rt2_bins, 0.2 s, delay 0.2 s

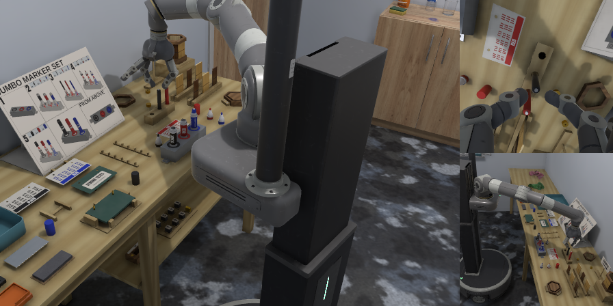R 767 -283 944, 4 2 -100, 87 50 4, 25, tips 0 -25 176, 30 125 157, 0 23 179, -30 122 159. Camera -494 801 1717, 53 -64 -55, -75 -66 4

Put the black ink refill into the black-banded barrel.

0 128 128 121 128 128 128 237 128 130 128 128 128 128 128 126 128 128 128 128
